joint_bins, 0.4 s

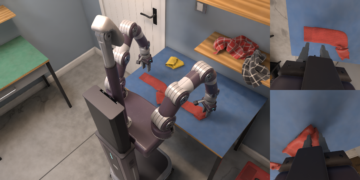R joints 10 32 28 99 1 21 14, 422 -253 795, -1 1 -100, -43 -90 0, 27. L joints 14 35 -4 121 1 28 -15, 412 275 880, 0 -1 -100, 0 -100 1, 40. Torso joints 655. Base. Camera -427 -601 2066, 41 51 -76, 71 -70 -9

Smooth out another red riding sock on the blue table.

130 120 126 133 129 133 126 97 128 128 128 128 128 128 128 109 128 128 128 128
